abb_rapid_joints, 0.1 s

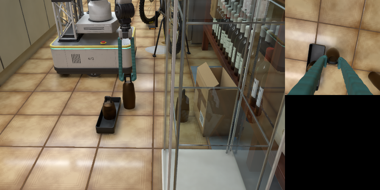R joints 67 43 122 -11 10 32, 335 -673 228, 0 -9 -100, 100 4 0, 45. Torso joints 20. Camera 517 -2181 1009, -5 85 -52, 100 5 -2
MoveAbsJ [66.7,43.3,122.2,-10.8,10.0,31.6], vmax, fine, tool0;
g_MoveTo 45.0;
Set_torso [19.7];

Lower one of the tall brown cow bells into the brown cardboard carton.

MoveAbsJ [66.5,41.1,121.9,-8.5,12.6,29.0], vmax, fine, tool0;
g_MoveTo 35.6;
